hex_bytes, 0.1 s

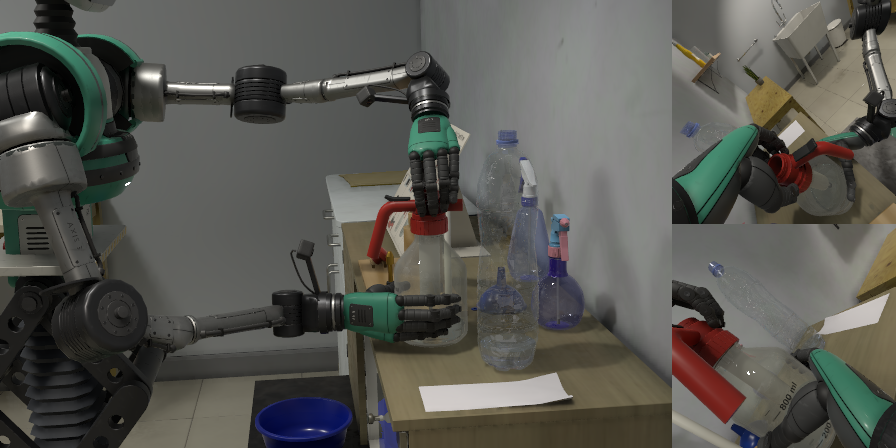R 127 399 1307, 84 0 55, 55 -1 -84, 96, tips 15 -14 122, 21 110 122, 4 109 123, -12 108 121, -28 105 102. L 127 255 1312, 4 100 -4, 12 3 99, 43, tips 14 -19 124, 21 -76 126, 3 -79 126, -13 -70 122, -27 -91 109. Base. Camera 1331, -1 21 98, 100 5 0

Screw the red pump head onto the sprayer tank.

80080080080080080006880080080080080080080080080080080080080080080080080080080080080077A8017F47FF8008008008008008008007EB8017FC7EA7F1800800800
